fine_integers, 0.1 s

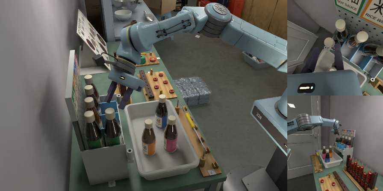R 781 12 314, 53 48 -70, 67 -74 -1, 42. Base. Camera 781 545 726, -15 -78 -61, -98 20 -2
78080,1205,31385,-24832,-9471,-10393,4230,0,0,0

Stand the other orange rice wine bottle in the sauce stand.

76706,597,32915,-25757,-8408,-10233,4230,5,-1,0
